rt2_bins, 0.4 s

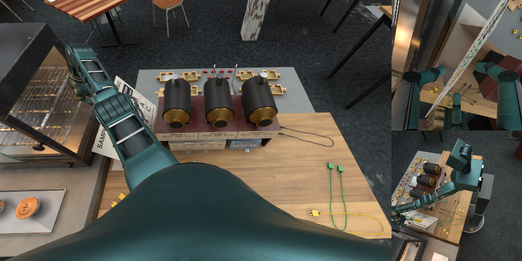R 568 378 291, -1 -11 -99, -3 -99 11, 74, tips 0 -35 152, 43 25 152, -44 25 152. Base. Head -3 60. Camera 96 -3 852, 50 -2 -87, -5 -100 0

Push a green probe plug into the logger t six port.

0 128 130 142 128 128 128 128 128 128 128 128 128 128 128 128 128 128 128 128 128 128
